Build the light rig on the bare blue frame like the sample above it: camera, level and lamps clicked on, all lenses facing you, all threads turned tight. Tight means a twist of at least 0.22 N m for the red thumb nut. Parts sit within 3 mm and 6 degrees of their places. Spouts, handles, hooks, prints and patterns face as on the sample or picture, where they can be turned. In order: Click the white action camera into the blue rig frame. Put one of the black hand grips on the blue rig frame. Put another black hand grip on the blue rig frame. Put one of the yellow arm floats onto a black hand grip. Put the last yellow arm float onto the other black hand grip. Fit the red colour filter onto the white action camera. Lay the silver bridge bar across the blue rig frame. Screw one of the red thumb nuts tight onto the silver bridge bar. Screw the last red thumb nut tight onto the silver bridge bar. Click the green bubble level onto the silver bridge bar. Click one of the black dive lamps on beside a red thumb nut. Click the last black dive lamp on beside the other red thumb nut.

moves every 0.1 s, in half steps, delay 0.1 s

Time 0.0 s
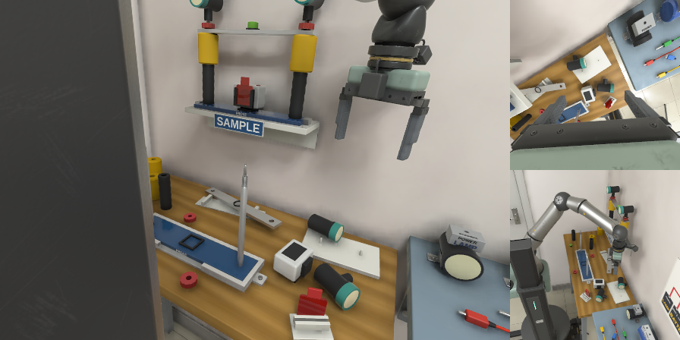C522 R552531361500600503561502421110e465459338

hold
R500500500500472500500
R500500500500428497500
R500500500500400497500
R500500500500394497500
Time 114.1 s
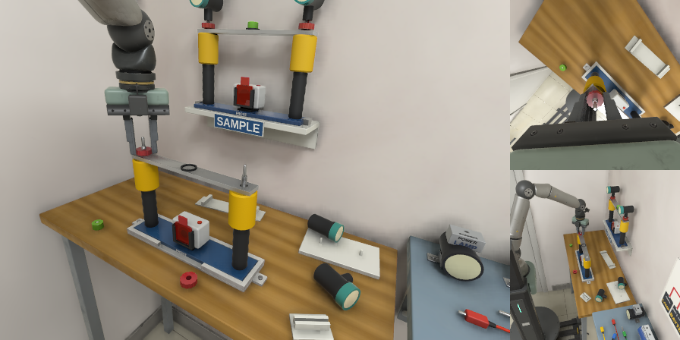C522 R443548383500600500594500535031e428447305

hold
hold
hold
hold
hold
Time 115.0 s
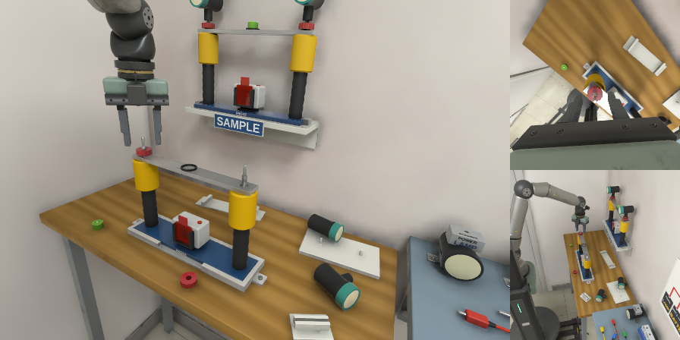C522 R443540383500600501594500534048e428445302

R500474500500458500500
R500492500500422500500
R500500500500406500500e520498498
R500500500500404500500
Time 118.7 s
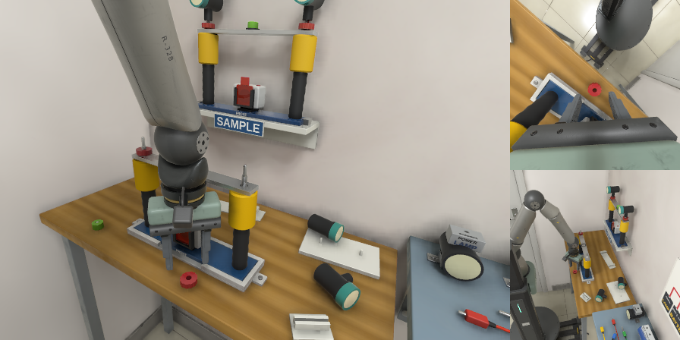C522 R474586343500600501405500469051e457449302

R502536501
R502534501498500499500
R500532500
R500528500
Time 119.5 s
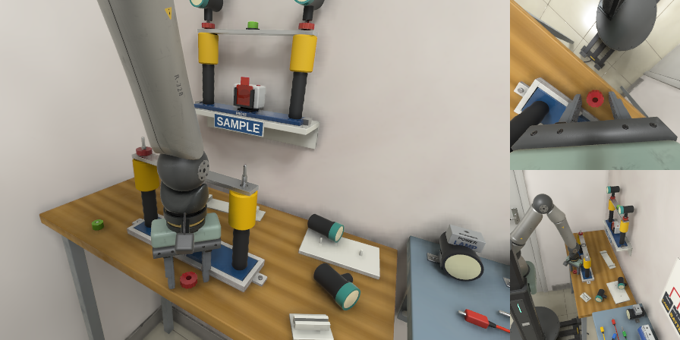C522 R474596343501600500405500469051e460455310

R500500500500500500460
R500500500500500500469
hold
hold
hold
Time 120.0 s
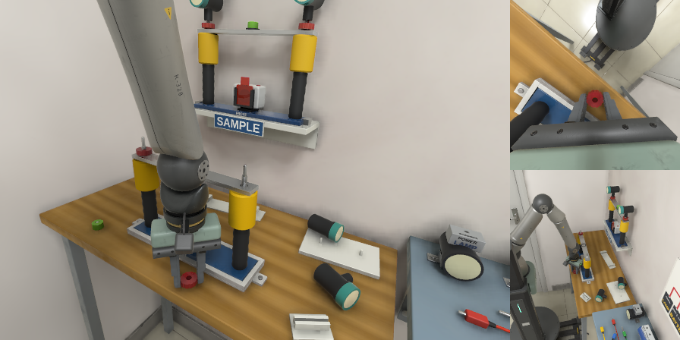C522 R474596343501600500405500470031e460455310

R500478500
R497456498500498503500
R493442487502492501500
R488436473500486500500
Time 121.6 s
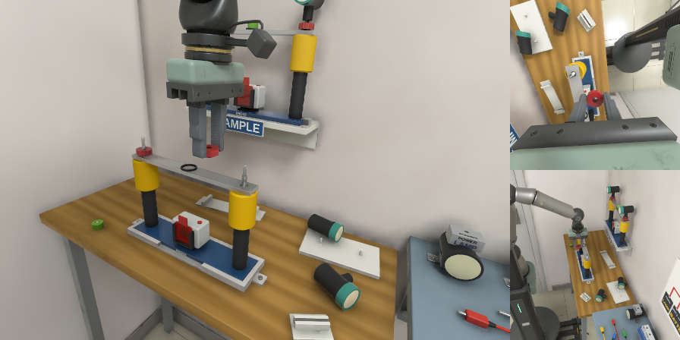C522 R488531349500600500453500411031e445438277

R565514528500476500500
R536528516500488500500e537512521
R515520507501494498500
hold
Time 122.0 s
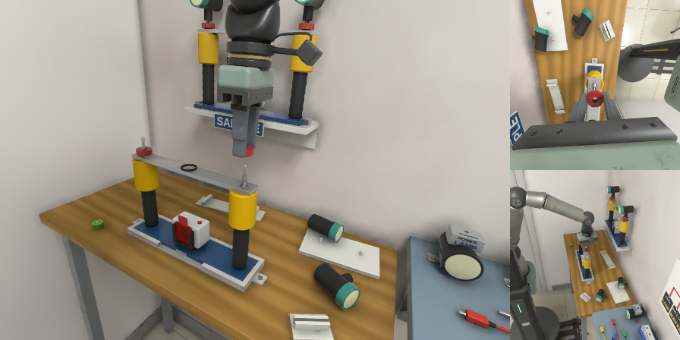C522 R498535353500600500465500406031e453440283

hold
R498500499
hold
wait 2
R500510500500492500500
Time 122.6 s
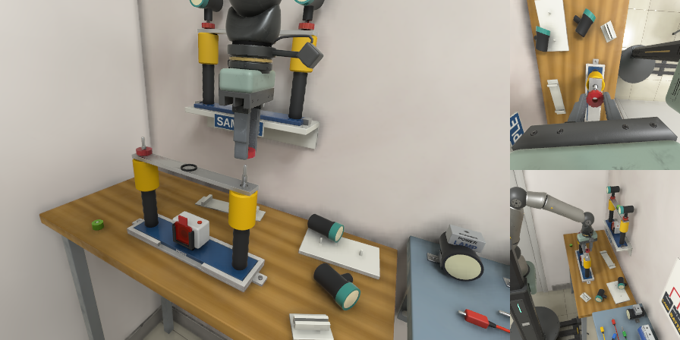C522 R498535353500600500465500406031e453440283

R500520500500482500500
R501524498500472500500
R500522497500466500500
R500522500501464498500
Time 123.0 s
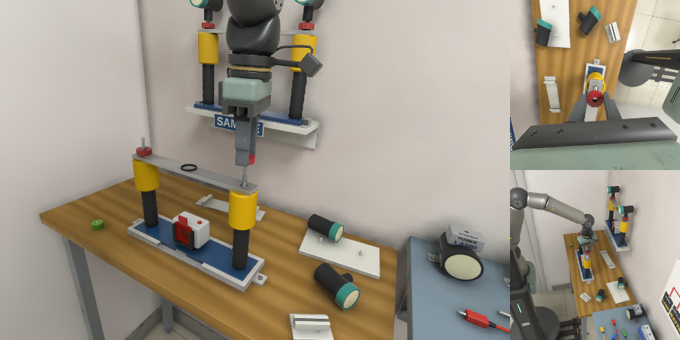C522 R498539353500600500481500402031e454441284

R499524502501464498500
R500524500500464500500
R500522500500464500500
R500518500500470500500
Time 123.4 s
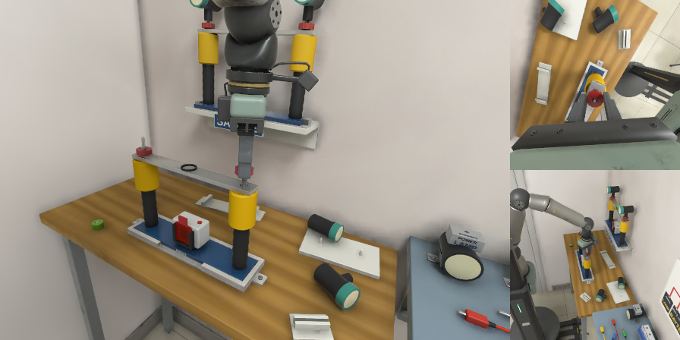C522 R498544353500600501509501400031e457442285

R500514500500484500500
R500510500500530500500
R500504500500578500500
R498504499500598500500
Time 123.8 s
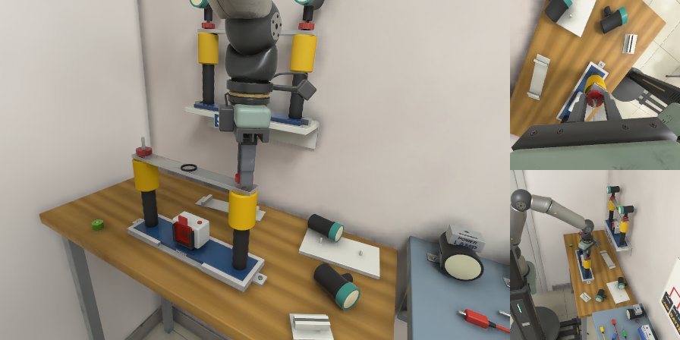C522 R498546353500600500501500400031e456442286

R498504499500604500500
R498502499500604500500
R498502499500604500500e495500503
R498502499500604500500
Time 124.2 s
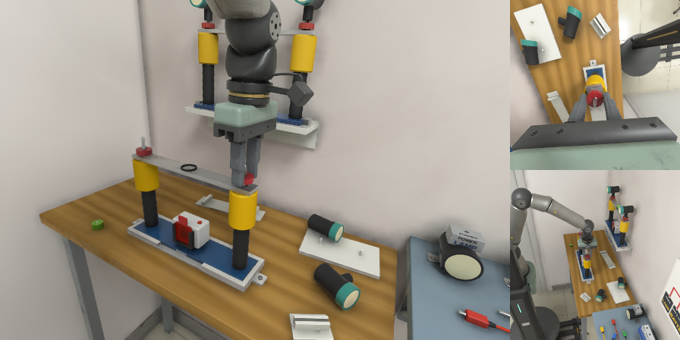C522 R498546353500600500431500428031e454442287

R498502499500604500500
R498502499500604500500
R498502499500604500500
R498502499500604500500
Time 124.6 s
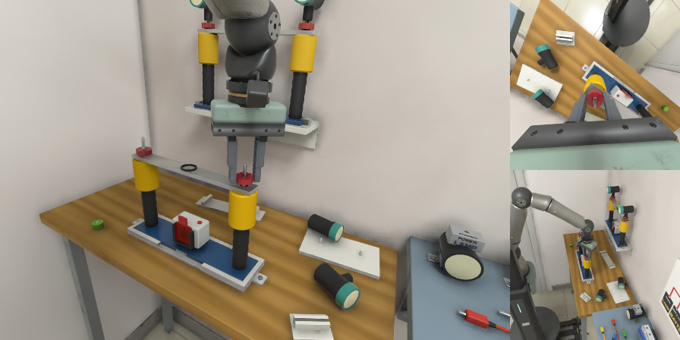C522 R498547353500600500400500498031e452442289

R498502499500604500500
R498502499500604500500
R500502500500602500500
R500502500500602500500e495500503
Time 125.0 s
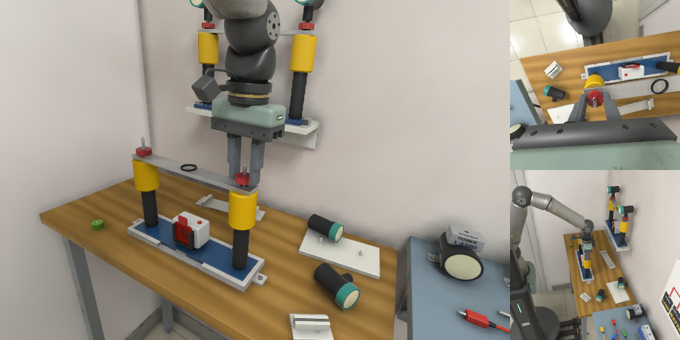C522 R498547353500600500428500570031e449442291

R498502499500604500500
R498502499501604498500
R500502500500602500500
R500502500502602501500
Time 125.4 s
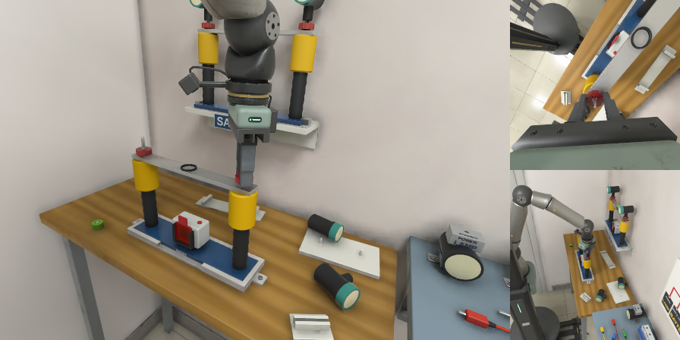C522 R498547353501600500499500600031e448442292

R500502500502602501500
R500502500502602501500
R500502500500602500500
R500502500500602500500e493502505
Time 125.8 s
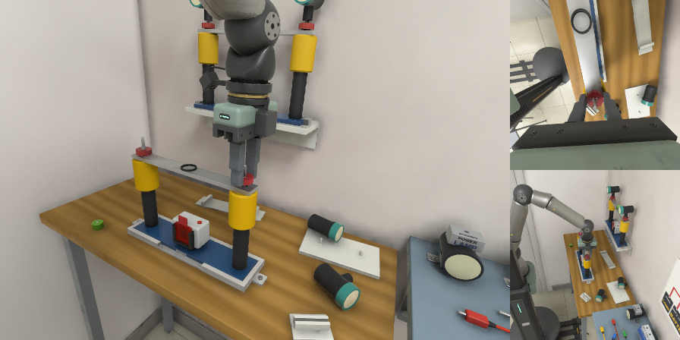C522 R498547353500600500570500571031e445443295

R500502500500602500500
R500502500500602500500
R500502500500602500500
R500502500500602500500
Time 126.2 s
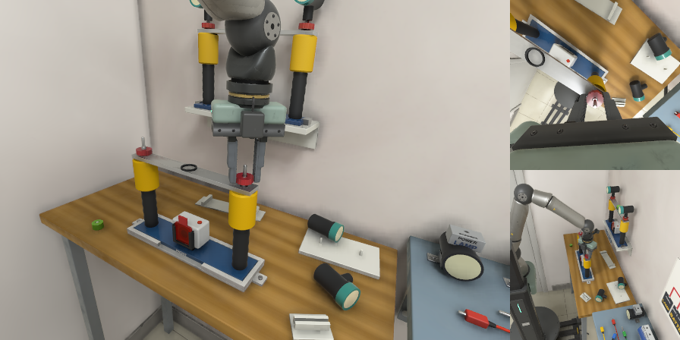C522 R498547353500600500600500501031e442443297

R500502500500594500500
R498502499500558500500
hold
R500502500500502500500
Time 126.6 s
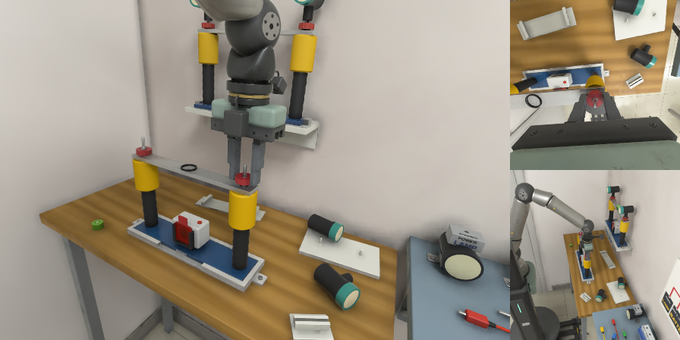C522 R498547353500600500586500448031e440444298

R500502500
R500502500500500500510
R498502499
R498500499500492500500
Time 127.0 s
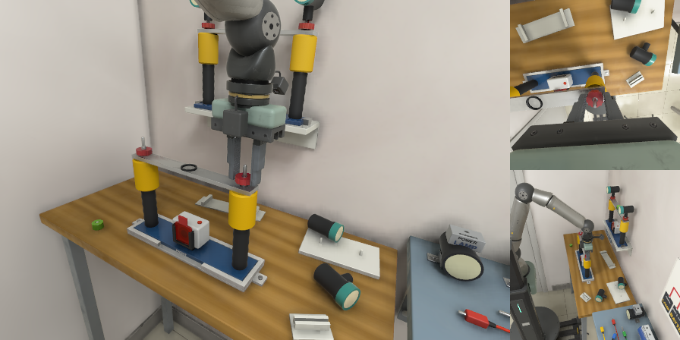C522 R498547353500600500585500448041e440444298

R500498500500454500500
R502500501500414500500
R501500498500398500500e520496485
R500500500500396500500
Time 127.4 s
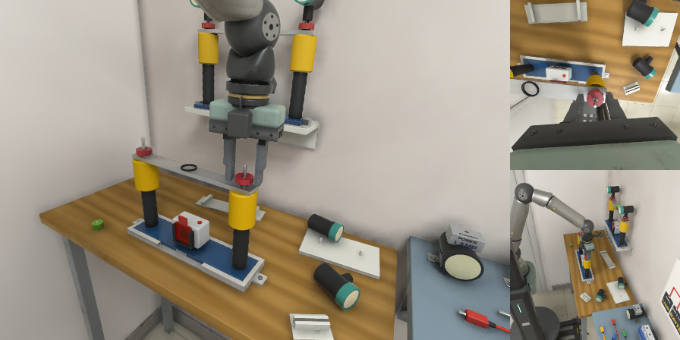C522 R498547353500600500599500490041e443443296

R500500500500396500500
R499500502500396500500
R500500500500396500500
R500500500500396500500
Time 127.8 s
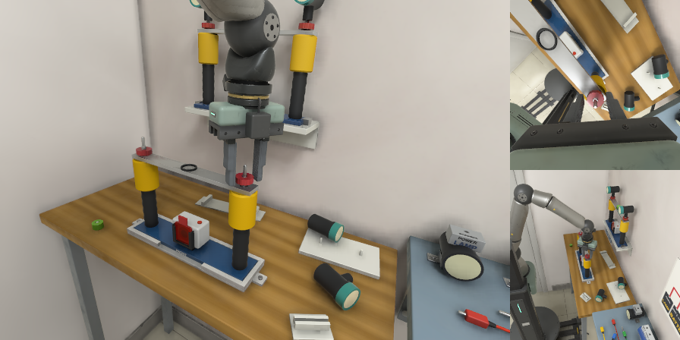C522 R498547353500600500576500564041e445443294

R500500500500396500500
R500500500500396500500
R500500500500396500500e517498488
R500500500500396500500
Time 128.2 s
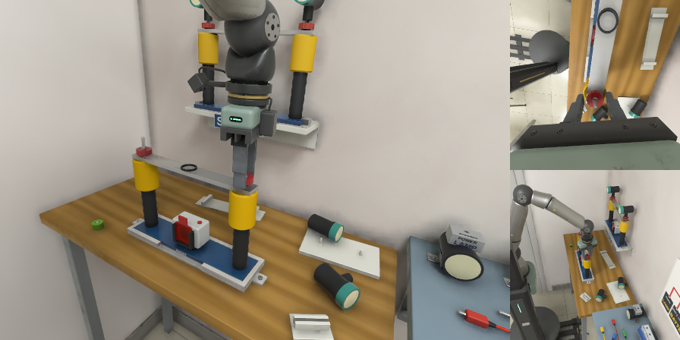C522 R498547353500600500506500600041e448442292

R501500498500396500500
R500500500500396500500
R500500500500396500500
R500500500500396500500
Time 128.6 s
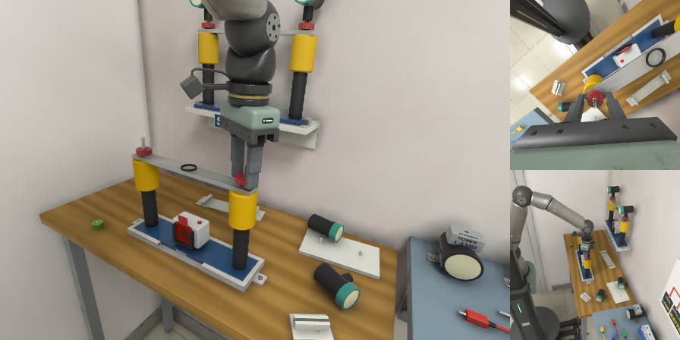C522 R498547353500600501433500574041e450442290

R500500500500396500500
R500500500500398500500
R500500500500396500500
R500500500498396499500e515500491
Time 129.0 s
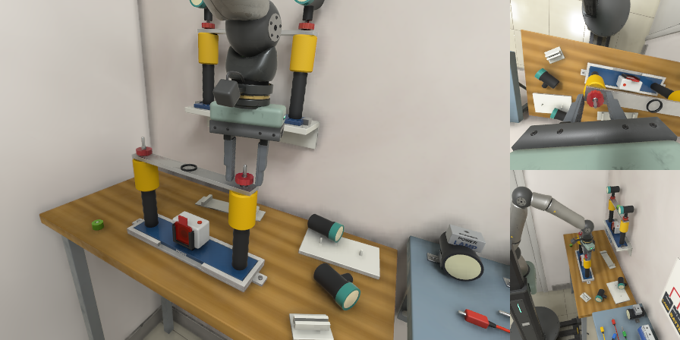C522 R498547353500600500400500503041e452442289

R500500500500396500500
R500500500500396500500
R500500500500396500500
R500500500500396500500
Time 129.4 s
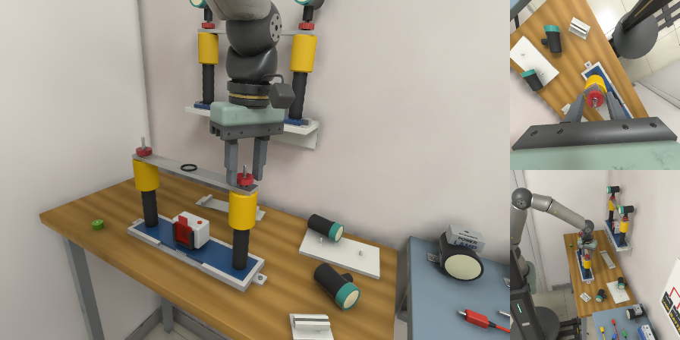C522 R498547353500600500429500430041e455442287

R500500500500396500500
R500500500500404500500
R500500500500440500500
hold
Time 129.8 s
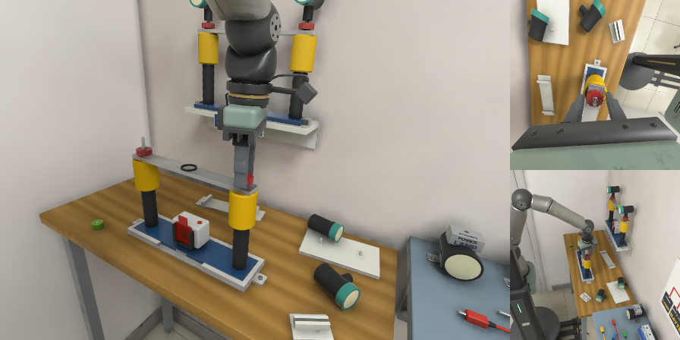C522 R498547353500600500494500400041e457442286

hold
R500500500500500500460
hold
hold
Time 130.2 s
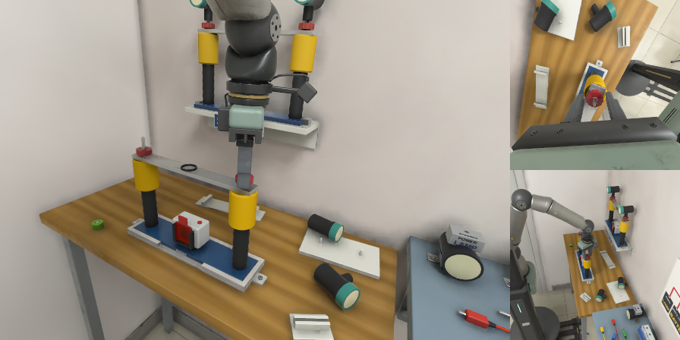C522 R498547353500600500498500400031e457442286

hold
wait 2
R500500500500546500500
R500500500500590500500
R500500500500604500500e493500502
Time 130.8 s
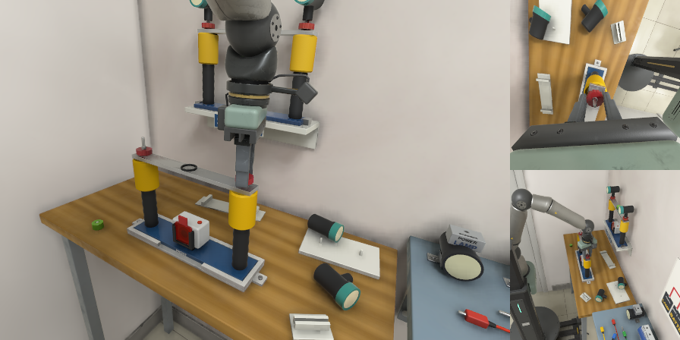C522 R498547353500600500464500407031e456442287

R500500500500604500500
R500500500500604500500
R498500499500604500500
R498500499500604500500
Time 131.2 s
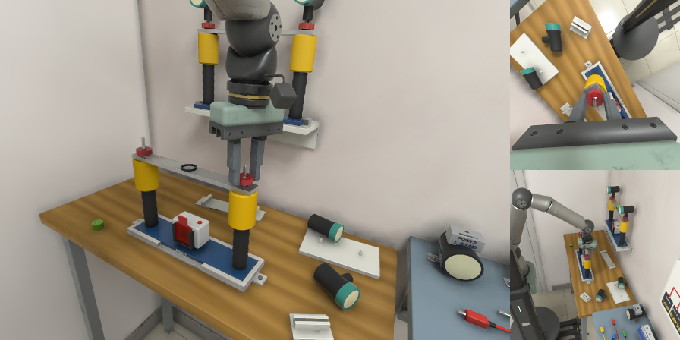C522 R498547353500600500408500461031e454442288

R500500500500604500500
R500500500500604500500
R500500500500604500500
R498500499500604500500e495500503
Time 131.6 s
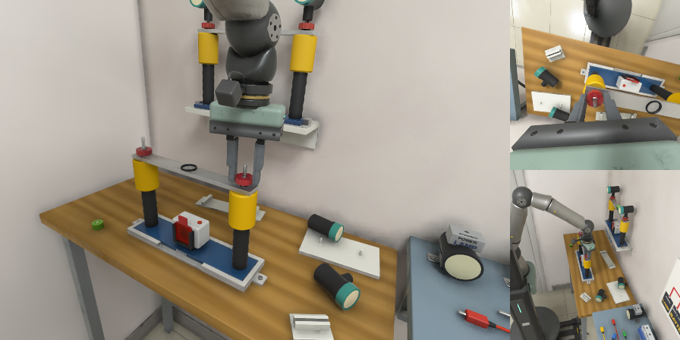C522 R498547353500600500408500539031e451442290

R498500499500604500500
R498500499500604500500
R500500500499604502500
R500502500499604502500
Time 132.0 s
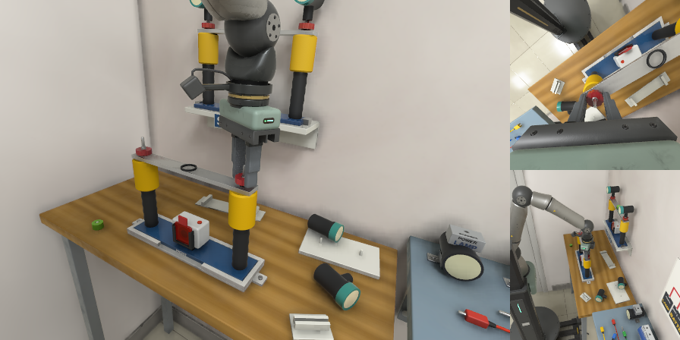C522 R498547353500600501464499593031e449442291

R498500499500604500500
R498500499500604500500
R500500500499606502500
R500502500499604502500e494502508
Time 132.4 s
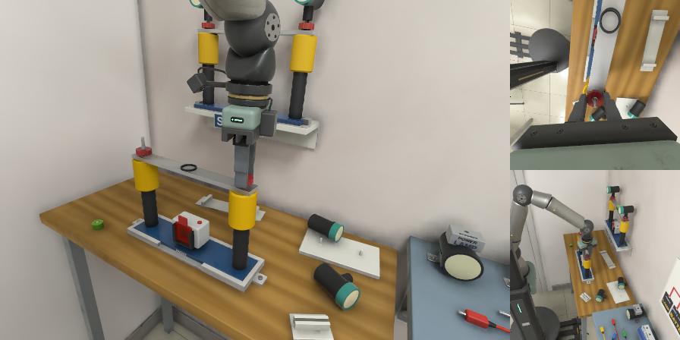C522 R498547353500600500543500590031e446443294

R498500499500604500500
R498500499500604500500
R500500500499604502500
R500500500499604502500
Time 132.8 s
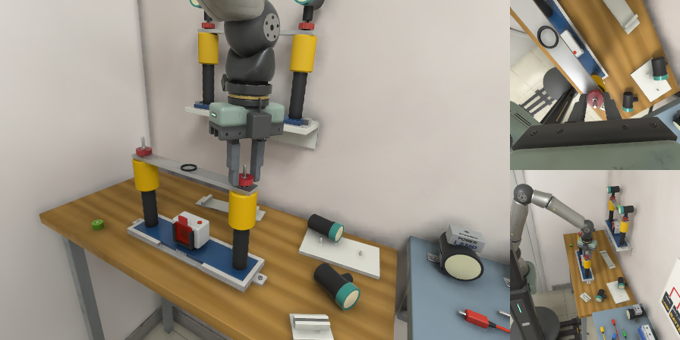C522 R498547353500600500595500532031e444443296

R498500499500604500500
R498500499500606500500e491502508
R500500500500596500500
R500500500500558500500
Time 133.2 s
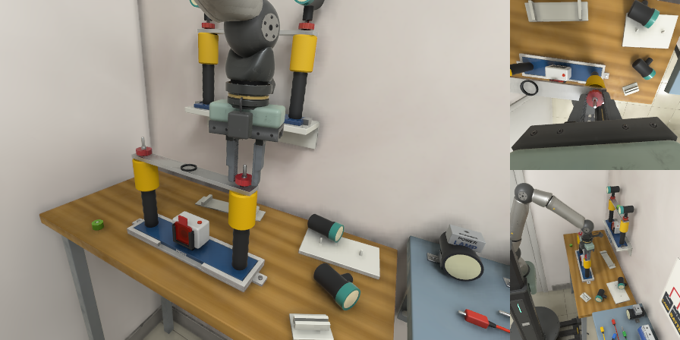C522 R498547353500600500590500456031e441444298

R500500500500520500500
hold
hold
R500500500500500500510
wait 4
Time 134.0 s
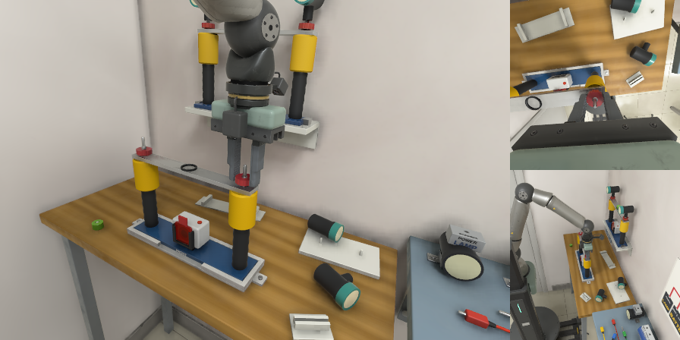C522 R498547353500600500585500448031e441444298

hold
hold
hold
R500500500500476500500
R500500500500434500500
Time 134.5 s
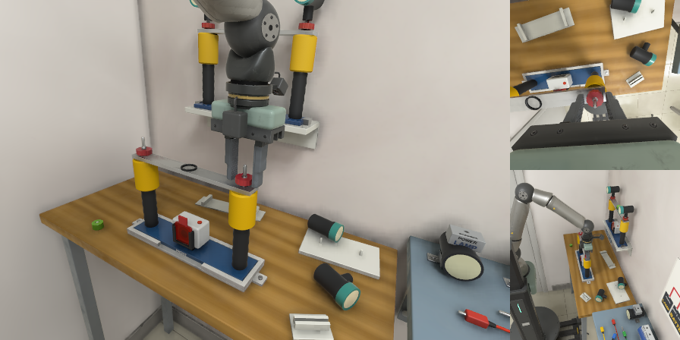C522 R498547353500600500587500450041e441444298

R500500500500404500500
R500500500500396500500
R500500500500396500500
R498500499499396502500
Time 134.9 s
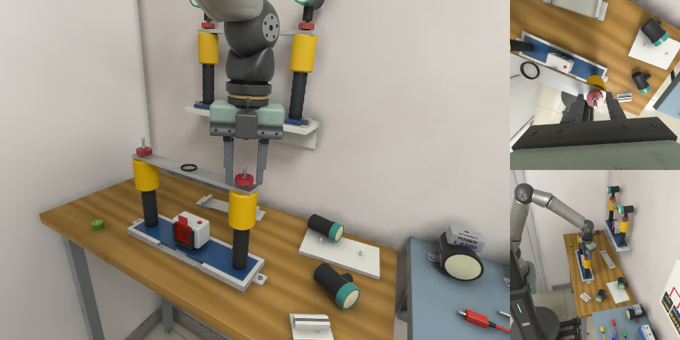C522 R498547353501600500598499520041e444443296

R498500499499396502500
R500500500500396500500e518498486
R502500501502396501500
R500500500500396500500
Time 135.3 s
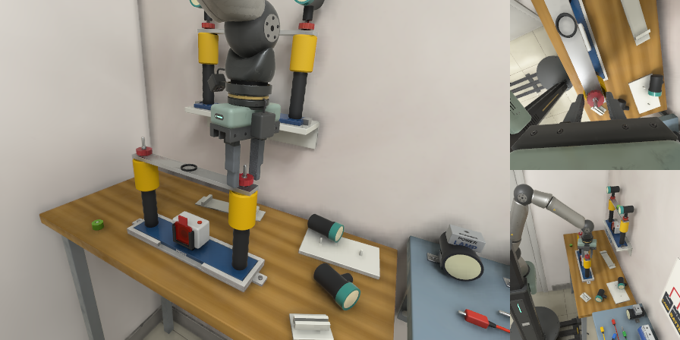C522 R498547353500600500554500584041e447443293

R500500500500396500500
R500500500500396500500
R500500500500396500500
R500500500500396500500
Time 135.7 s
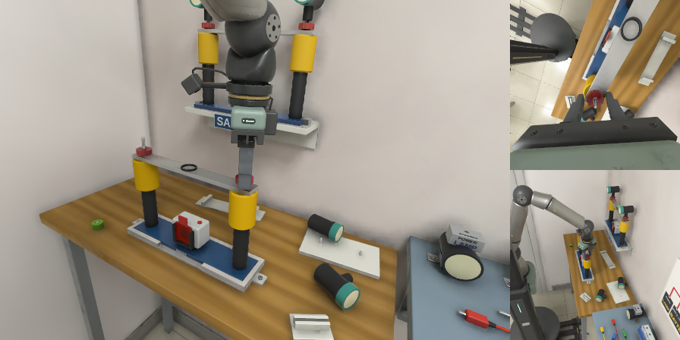C522 R498547353500600500477500597041e449442292

R501500498500396500500
R500500500500396500500
R499500502500396500500
R500500500500396500500e516500490
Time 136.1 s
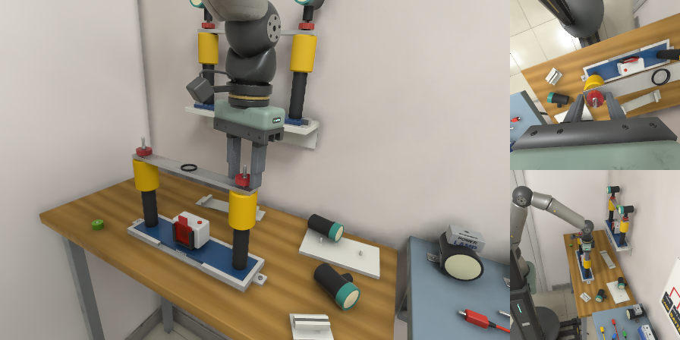C522 R498547353500600500414500551041e451442290

R500500500500396500500
R500500500500396500500
R500500500500396500500
R500500500500396500500
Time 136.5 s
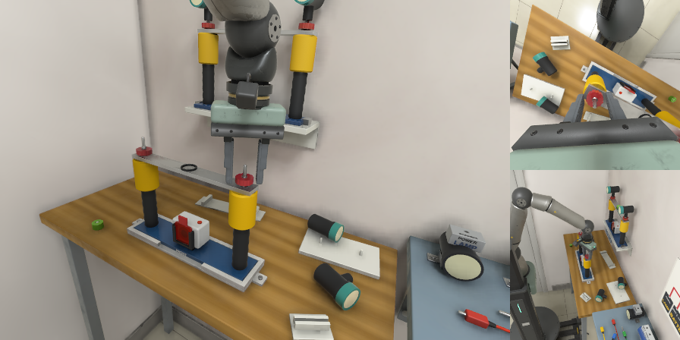C522 R497547353500600500404500473041e454442288

R500500500500396500500
R500500500500396500500
R501500498500396500500
R500500500500396500500e516500490
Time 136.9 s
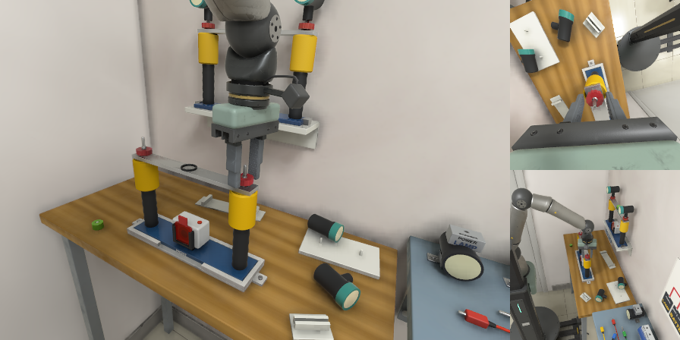C522 R498547353500600500453500412041e456442287

R499500502500420500500
R500500500500462500500
hold
hold
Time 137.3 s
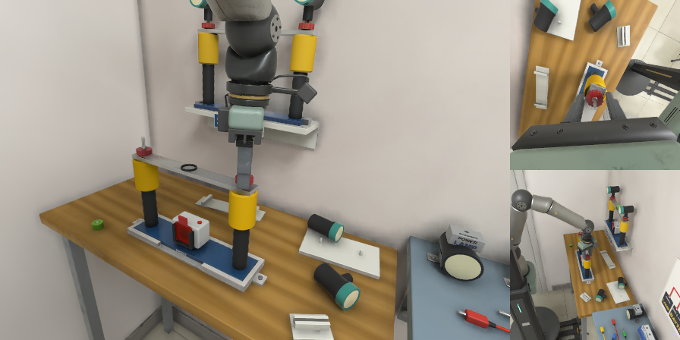C522 R497547353500600500498500400041e458443286

R501500498500502500460
hold
hold
hold
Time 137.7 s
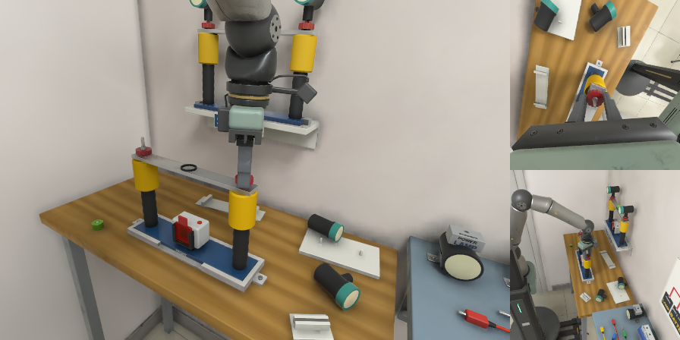C522 R498547353500600500497500400031e457443286

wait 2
R500500500500544500500
R500502500500590500500
R500502500500604500500
R500502500500602500500
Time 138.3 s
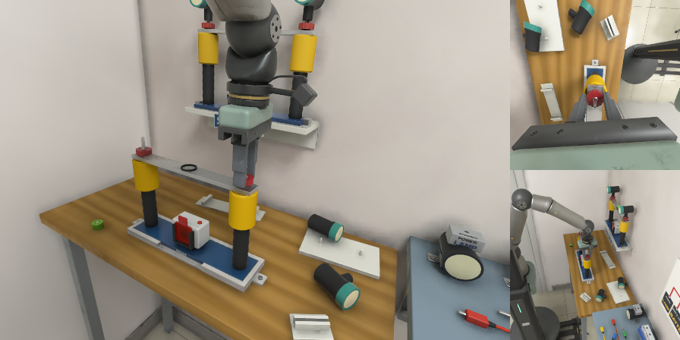C522 R498547353500600500446500416031e456442287

R500502500500604500500
R498502499500604500500
R498502499500604500500e493500502
R500502500500604500500
